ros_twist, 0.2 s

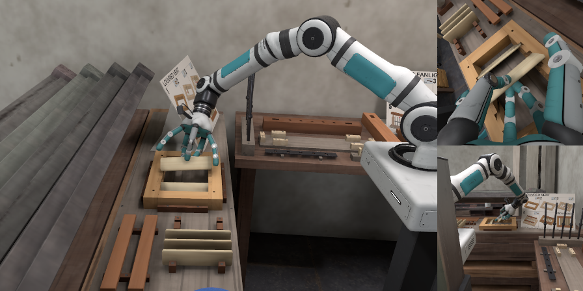R 675 -179 889, 24 69 -69, 1 -71 -71, 4, tips 0 -10 146, 89 -29 145, 6 8 147, -6 8 147, -88 -29 145. Camera 619 901 1446, -3 -90 -43, -100 2 4

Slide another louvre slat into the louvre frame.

twist: {linear: {x: 0.002, y: 0.028, z: -0.022}, angular: {x: -0.10, y: 0.01, z: -0.09}}
gripper: {position: 0.000}
thumb: {thumb_x: 0.000, thumb_y: 0.000, thumb_z: 0.000}
index: {index_x: 0.000, index_y: 0.000, index_z: 0.000}
middle: {middle_x: -0.008, middle_y: -0.002, middle_z: -0.008}
ring: {ring_x: 0.000, ring_y: 0.006, ring_z: 0.005}
little: {little_x: 0.000, little_y: 0.000, little_z: 0.000}
